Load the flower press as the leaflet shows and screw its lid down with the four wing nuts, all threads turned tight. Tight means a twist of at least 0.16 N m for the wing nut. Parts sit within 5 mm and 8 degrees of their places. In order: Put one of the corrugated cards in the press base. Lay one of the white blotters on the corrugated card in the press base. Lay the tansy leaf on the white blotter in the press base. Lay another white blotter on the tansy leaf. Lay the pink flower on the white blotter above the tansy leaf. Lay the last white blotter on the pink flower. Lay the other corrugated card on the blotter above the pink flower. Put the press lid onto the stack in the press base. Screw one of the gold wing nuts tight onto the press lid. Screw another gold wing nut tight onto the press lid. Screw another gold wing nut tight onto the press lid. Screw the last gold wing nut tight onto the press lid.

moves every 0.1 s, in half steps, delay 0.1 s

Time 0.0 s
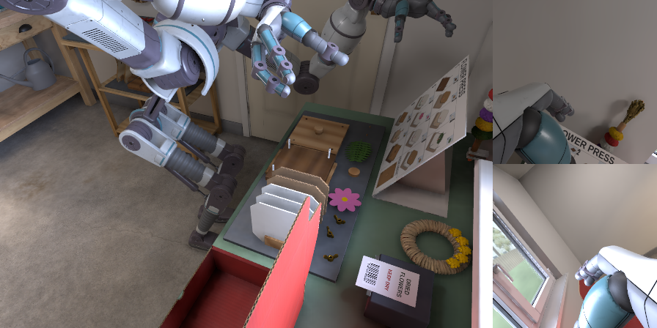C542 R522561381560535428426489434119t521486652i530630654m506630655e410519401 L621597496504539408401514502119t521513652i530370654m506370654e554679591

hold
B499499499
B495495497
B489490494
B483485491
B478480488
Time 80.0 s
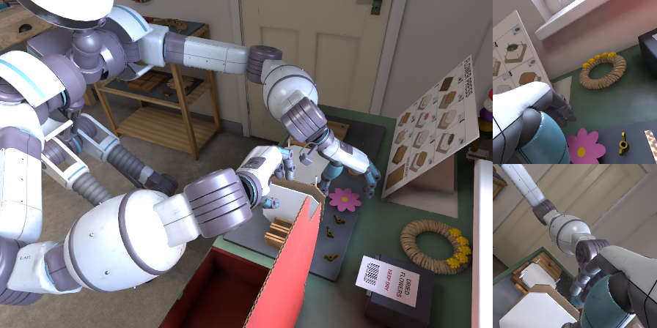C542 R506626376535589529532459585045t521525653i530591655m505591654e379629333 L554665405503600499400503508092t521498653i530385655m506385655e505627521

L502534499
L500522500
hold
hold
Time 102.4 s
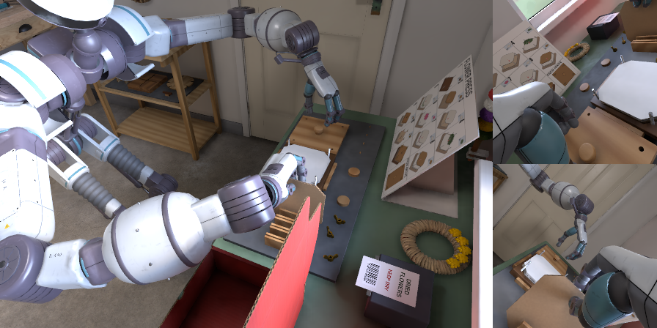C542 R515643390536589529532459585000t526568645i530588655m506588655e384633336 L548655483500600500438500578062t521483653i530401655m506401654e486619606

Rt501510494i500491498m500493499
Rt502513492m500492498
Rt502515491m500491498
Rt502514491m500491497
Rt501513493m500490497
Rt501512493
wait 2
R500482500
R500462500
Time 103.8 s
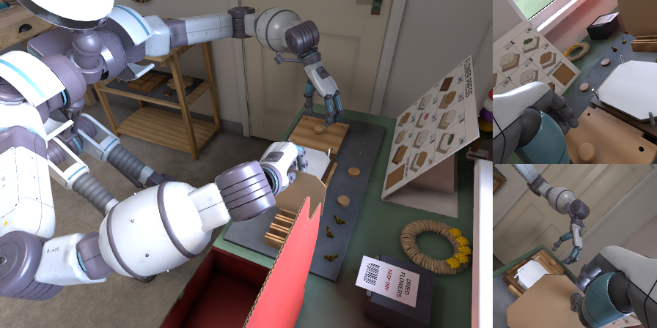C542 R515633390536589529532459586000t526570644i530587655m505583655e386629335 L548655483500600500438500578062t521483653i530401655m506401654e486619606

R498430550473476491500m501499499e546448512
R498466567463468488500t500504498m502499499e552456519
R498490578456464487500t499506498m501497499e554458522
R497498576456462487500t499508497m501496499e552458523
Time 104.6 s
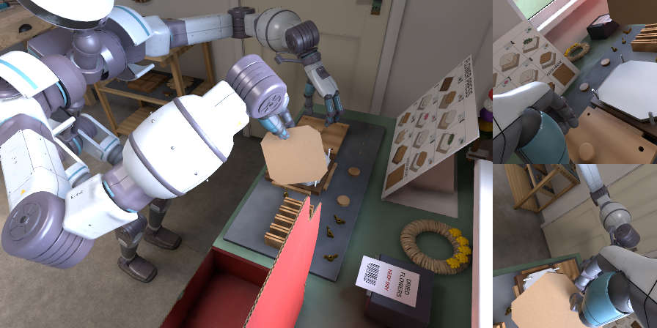C542 R514619413544590502490503599000t527570645i530587655m507584655e405611342 L548655483500600500438500578062t521483653i530401655m506401654e486619605

R495516571456462487500e547462533
R495522566456462487500e542464531
R498532561458464486500e540472532
R498544556458464486500e537482531
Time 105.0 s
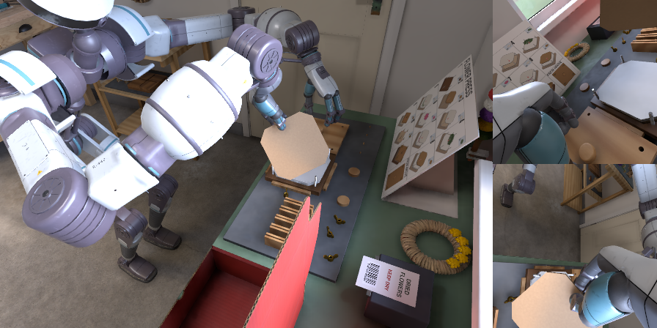C542 R514622426554583488466535587000t526570645i530587655m507584655e414603349 L548654483500600500438500578062t521483653i530401655m506401654e486619605

R499552554456462487500
R498560550456462487500
R499564548457464484500
R498566546457464484500
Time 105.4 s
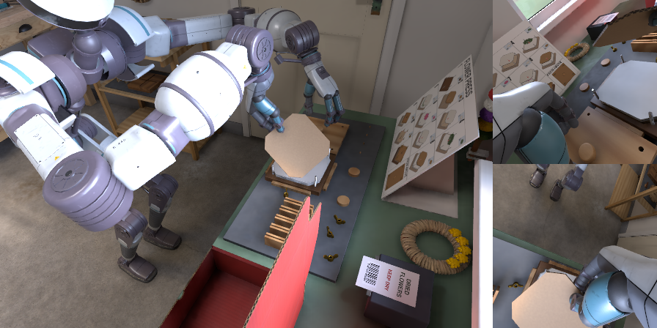C542 R514632437567572480451562561000t526570645i530587655m507584655e422601355 L548655483500600500438500578062t521483653i530401655m506401654e486620605

R499564543458464486500
R500560539462466489500e529490532
R499548530471474492500
R499532520480482493500
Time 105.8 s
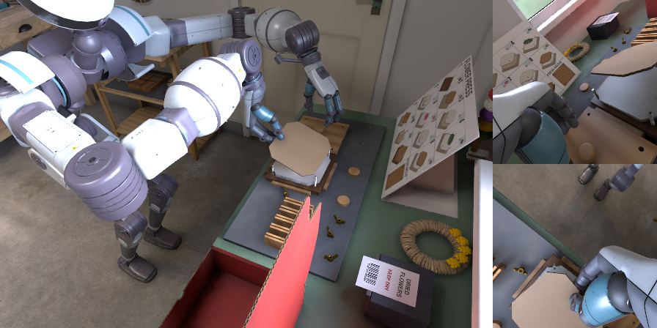C542 R514644445578559480447580528000t526570645i530587655m507584655e428600361 L548655483500600500438500578062t521483653i530401655m506401654e486619605

R499516509490492497500
R499506503
R500500500
R500500500500500500500
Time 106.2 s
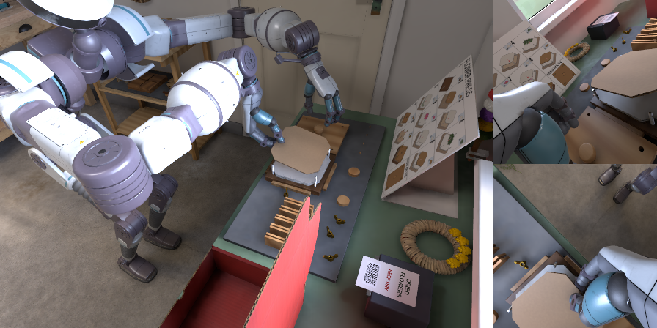C542 R514649448582554481448584516000t526570645i530587655m507584655e430600364 L548655483500600500438500578062t521483653i530401655m506401654e486619605

hold
R500502500496498500500
R502506499489498500500
R503510501484496502500
R504512500479494502500
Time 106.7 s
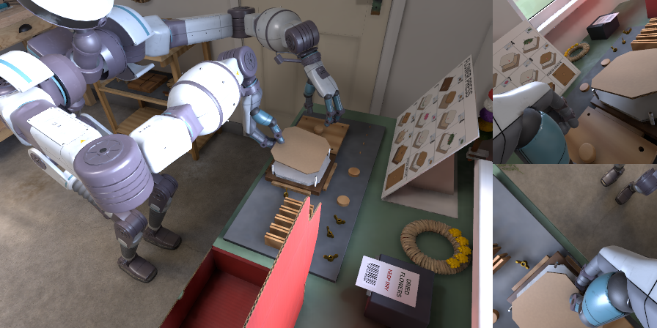C542 R515649448582553480448585512000t526570645i530587655m507584655e430599364 L548654483500600500438500578062t521483653i530401655m506401654e486619606

R505516502481494501500
R504522499487496501500
R500530500
R500530500498500501500
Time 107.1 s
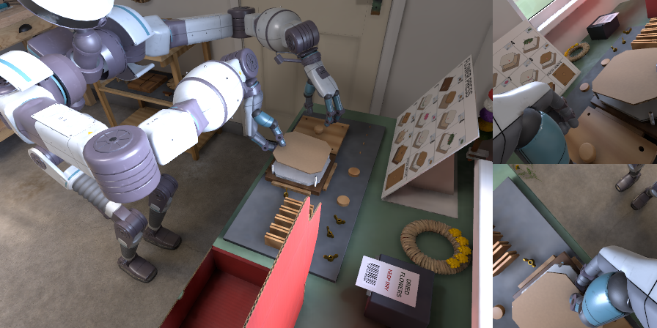C542 R516652448582552477447585500000t526570645i530587655m507584655e434598368 L548655483500600500438500578062t521483653i530401655m506401654e486619606

R500528500
R500526500
R500520500
hold
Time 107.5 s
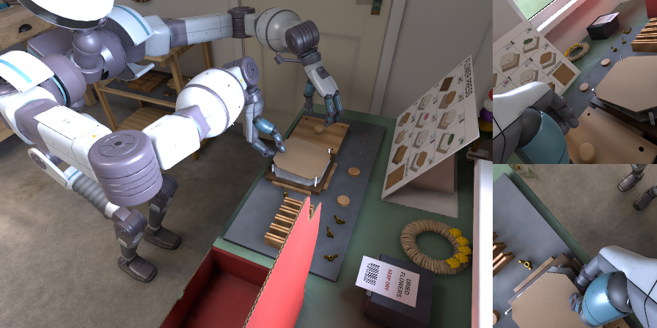C542 R516658447582552476447585499000t526570645i530587655m507584655e434601369 L548655483500600500438500578062t521483653i530401655m506401654e486619606

Rt500507496m499499499
hold
hold
Rt500506497
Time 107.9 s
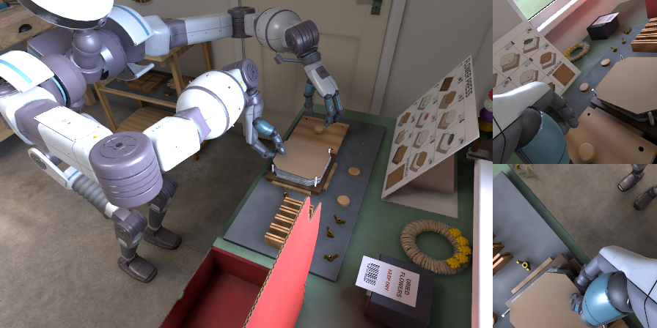C542 R515659448582552476447585499000t527570645i530587655m506584655e434601369 L548654483500600500438500578062t521483653i530401655m506401654e486619606

hold
Rt500503498i500496499m500499499
R502502499501500502500t500501500i500500501m501500500
R502502499501500504500t500499500i500501500m500501500
hold
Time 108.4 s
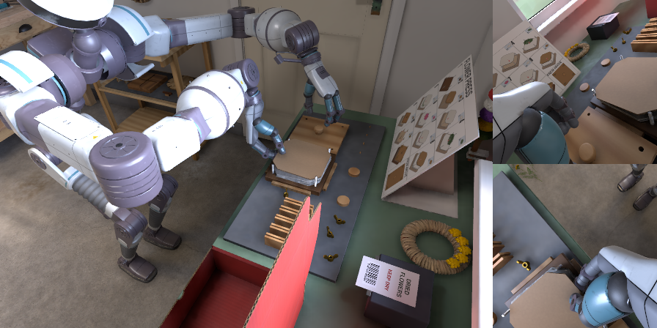C542 R516659448582552476446584500000t527570645i530589656m506584655e434601369 L548654483500600500438500578062t521483653i530401655m506401654e486619606

R503502497501500504500t500499500i500500499m500502500
R503502497502500506500t500498500i500501500
R504502499506500510500t499493502i500505500m500507500
R504504499510500520500t497475506i500507499m500511500
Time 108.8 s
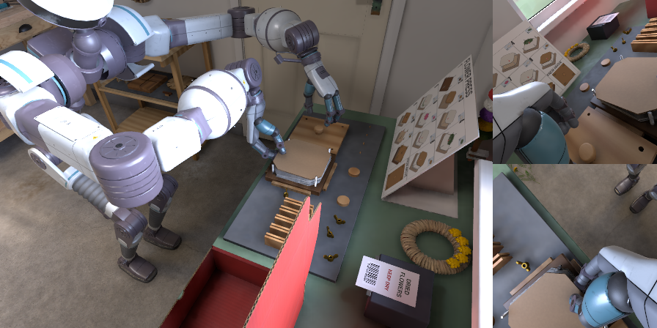C542 R516659447580555477443582501000t527568645i530590656m506585655e434602369 L548654483500600500438500578062t521483653i530401655m506401654e486619606

R503504497512500525500t495457507i500508499m500515500
R506506498513500529500t496464506i500511499m500518500
R496508501511500524500t498478503i500510500m500517500e504504505
R482508509507500512500t499493501i500511500m500516501
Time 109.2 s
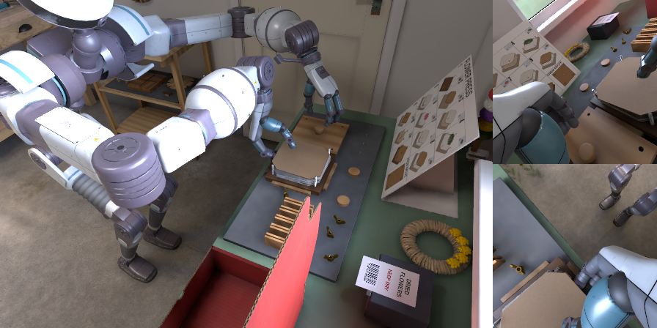C542 R516660447569570482430571508044t522529653i530594654m506594653e435603370 L548654483500600500438500578062t521483653i530401655m506401654e486619606

R463496516t500498500m499512501
R449472524501500502500i500512500m500500501
R442444511508508503500t500499500i500505500m500491500
R437422486519522505500i500495500m500489500e461478455
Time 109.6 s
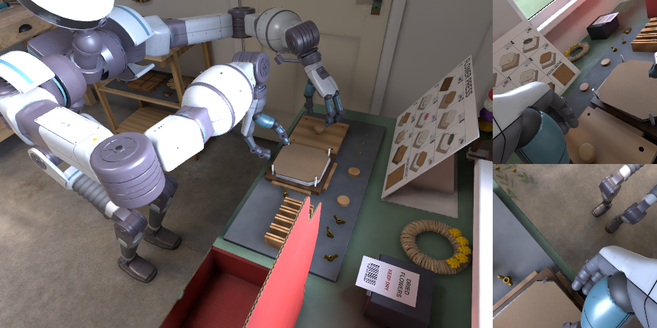C542 R508657451567573484428568509059t522526653i530604654m506606654e434602369 L548655483500600500438500578062t521483653i530401655m506401654e486619606

R438420455533534509500i500492500m500491500e437488430
R443430436540542510500i500493500
R448440426544544513500i500495500m500496500 L499502498502500499500
R451444422542546514500m500497500
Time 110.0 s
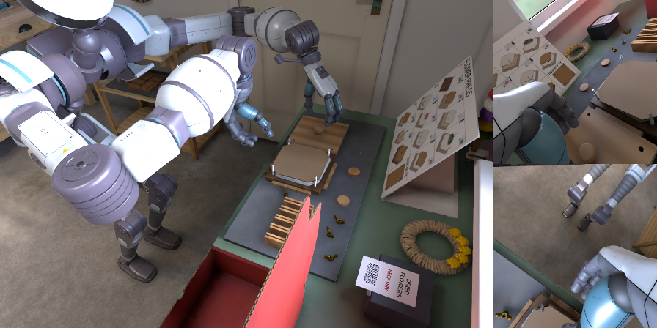C542 R496642442559580485430559541051t522525653i530597654m506595654e424600357 L548654483500600500438500578062t521483653i530401655m506401654e486619606

R453442422542546514500i500497500m500497500e402516424
R451444422544546513500i500497500m500497500e395514427
R452444420543546511500i500497500m500498500e387516430 L500498500
R453450417542546509500e383522436
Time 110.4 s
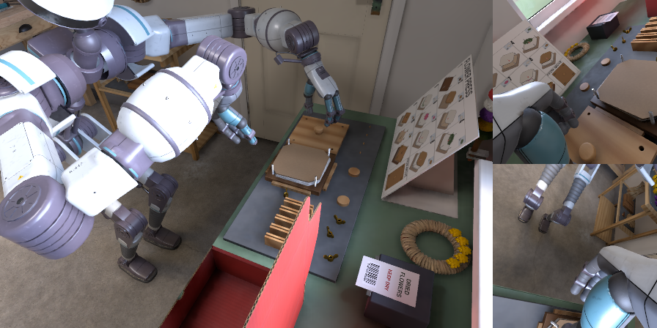C542 R485631428548588493445536575047t522525653i530593654m506592654e405603342 L548655483500600501438500578062t521483653i530401655m506401654e486619605

R456458412539550506500e377520442
R460466408536552505500e370520447
R465474402532554500500e368516457
R469488398529556497500e362516463
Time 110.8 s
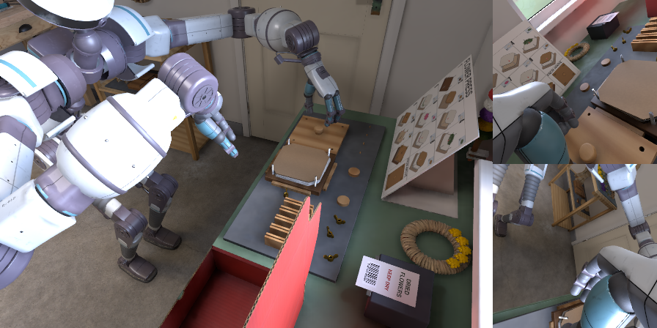C542 R477623411543590501474512596046t522525653i530592654m506591654e381607330 L548654483500600501438500578062t521483653i530401655m506401654e486619605

R475498392525558497500e360512470
R479506390522558496500e365508479
R483508389517558494500
R484510391517558494500
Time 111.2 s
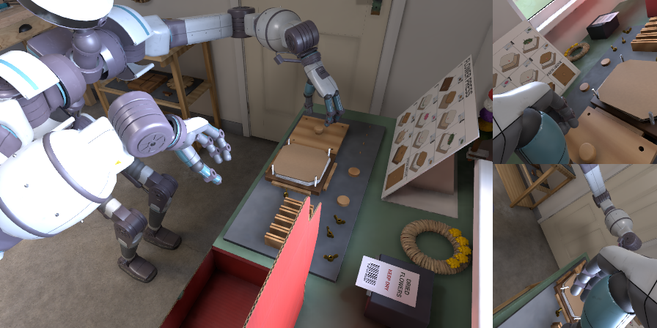C542 R472623389545589498514495599046t522525653i530592654m506591654e354609324 L548655483500600501438500578062t521483653i530401655m506401654e486619605

R484510391517558494500
R484512391516560492500
R486510390516560492500e400488508
R486512390517560494500e412486510
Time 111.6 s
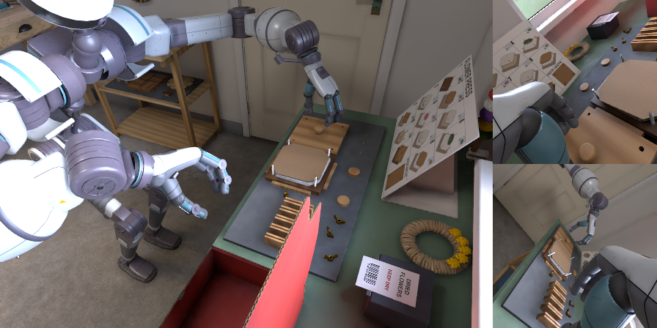C542 R469625366546588489553483583046t522525653i530592654m506591654e331610324 L548654483500600501438500578062t521483653i530401655m506401654e486619605

R486510392515558494500e425486512
R487512398514556492500
R488508413512548493500
R492506435509536495500
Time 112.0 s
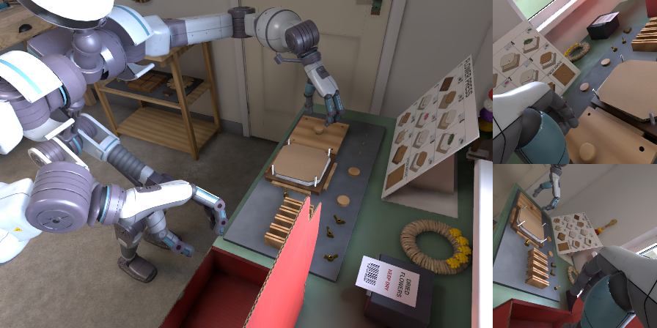C542 R466627345543588482579472554046t522525653i530592654m506591654e315607326 L548654483500600501438500578062t521483653i530401655m506401654e486619605

R498504460506522498500
R500502483502510499500
hold
hold
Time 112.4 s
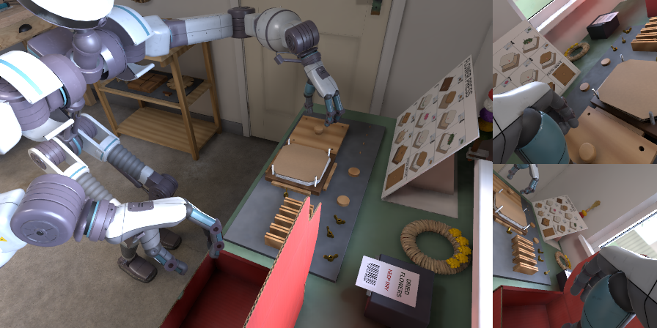C542 R466628337542588480586469541046t522525653i530592654m506591654e311607327 L548655483500600501438500578062t521483653i530401655m506401654e486619605

hold
L500514500t500498500i500502500m500502500
L501528502498498501500t500495500i500505500m500505500
L499542503
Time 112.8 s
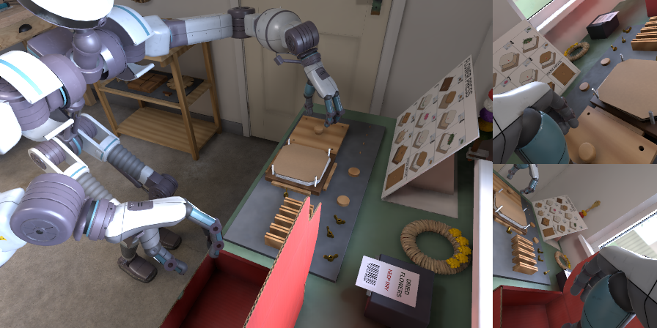C542 R465627337542588479586469541046t522525653i530592654m506591654e310607327 L548656483500600501438500578061t522483653i530402655m506402654e486619605

L499542503t500496500i500505500m500505500
L498540501t500496500i500505500m500505500
L500532500t500496500i500505500m500505500
L500518500t500496500i500505500m500505500
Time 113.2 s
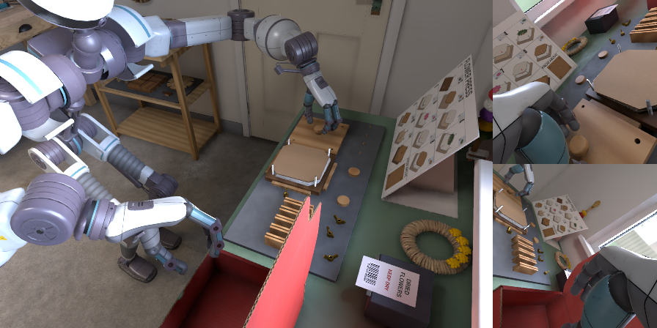C542 R466627338542588479586469541046t522525653i530592654m506591654e311607327 L548664483500600500437500578049t522477653i530408655m506409654e485622606

L500506500t500496500i500505500m500505500
Lt500496500i500505500m500505500
Lt500496500i500505500m500505500
Lt500495500i500505500m500505500
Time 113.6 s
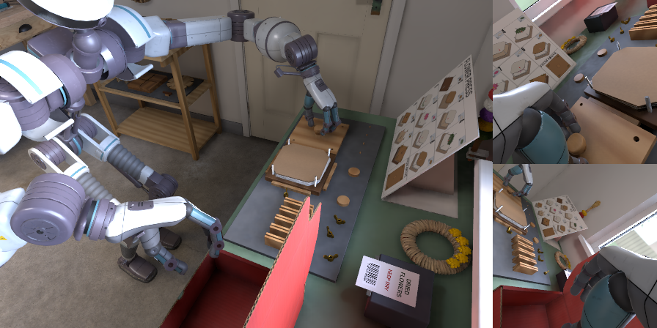C542 R466627337542588479586469541046t522525653i530592654m506591654e311607327 L548666483500600500437500578038t522473653i530414655m506415654e485623607

Lt499495500i500505500m500505500
Lt499495500i500500499m500505500
Lt500495500i500499500m500505500
Lt500495500m500505500
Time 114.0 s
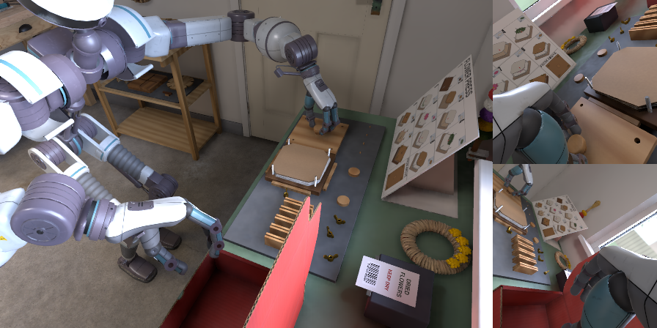C542 R466628337542588479586469541046t522525653i530592654m506591654e311607327 L548666483500600500437500578028t521467653i530417654m506421654e485623607

Lt500495500m500502500
Lt500499500i500501500
Lt501489497i500508498m500503498
Lt502479493i500514496m500508497
Lt503472490i499518495m500510496
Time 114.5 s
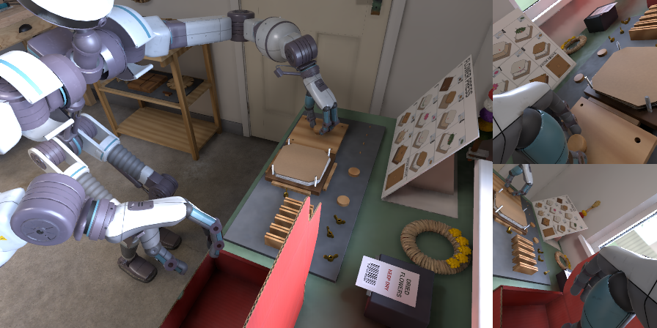C542 R466627338542588479586469541046t522525653i530592654m506591654e311607327 L548666483500600500437500578022t522463653i530418654m506423654e485623607

Lt501479493i499513496m500507497
L500488500t501483495i499512497m501505498
L500468500
L498438494t501481494i500513496m501506498e509478495
L495408487t501478493i500515495m501507497e516468485
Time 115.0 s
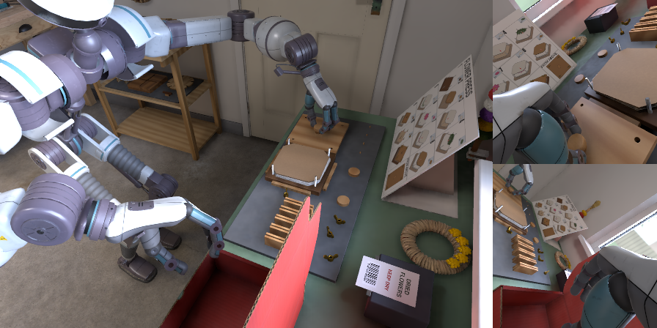C542 R466628337542588479586469541046t522525653i530592654m506591654e311607327 L548664483500600500437500578020t522462653i530418654m506424654e485622607

L482408460t502476492i499517495m500508497
L465438426t502474490i499517494m500509496
L449474395t502474491
L447490383e546510414
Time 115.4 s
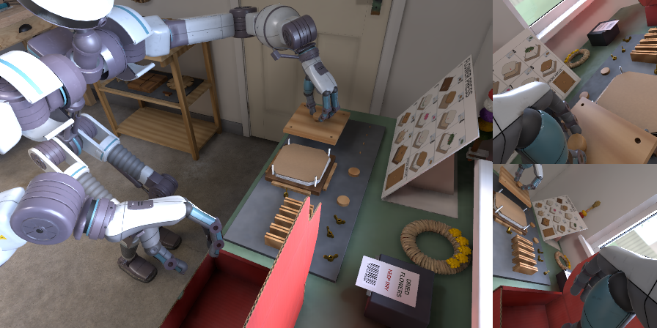C542 R465627338542588479586469541046t522525653i530592654m506591654e311607327 L545648476500600500437500578020t521461653i530419654m505424654e489618601

R500502500 L444496382e545506410
L443498385e540506410
L451502401e532508417
L465510426e521510438
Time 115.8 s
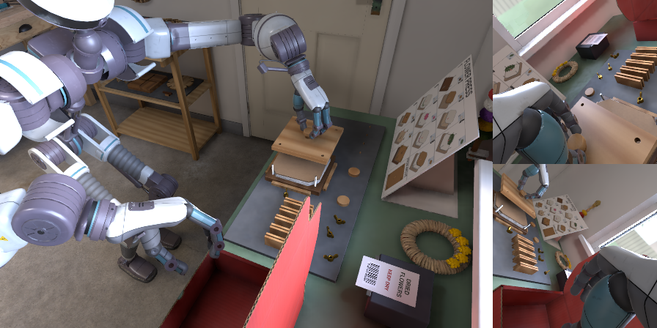C542 R466628338542588479586469541046t522525653i530592654m506591654e311607327 L534647452500600500437500578019t521461653i530418654m505425654e498620583

L480514459
L492508484
hold
hold
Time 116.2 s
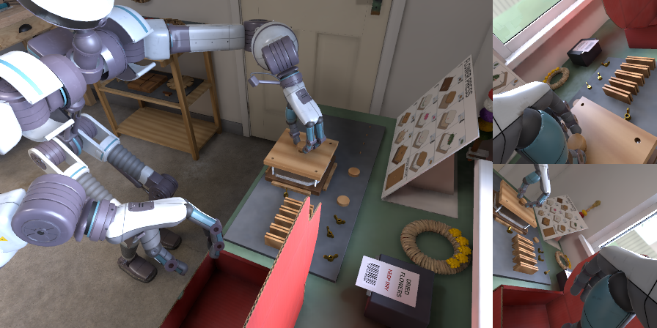C542 R466628337542588479586469541046t522525653i530592654m506591654e311607327 L529649442500600500437500578019t521461653i530418654m505425654e502622573

hold
hold
L501500502497498499500
L499504503497496499500
